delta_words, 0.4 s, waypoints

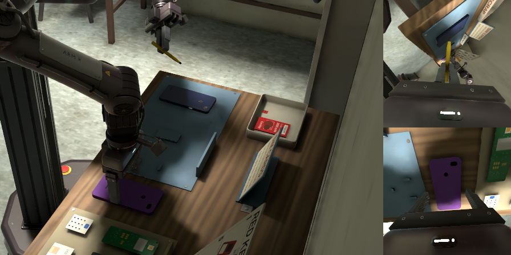R -112 922 884, 0 100 0, -35 0 -94, 92. L -45 860 1353, 4 39 -92, 65 -71 -27, 8. Base. Camera 1741, 3 65 76, 100 -4 0

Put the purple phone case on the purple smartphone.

R down 23 near 1 tipnear 1 L right 0 close 8 B500500500
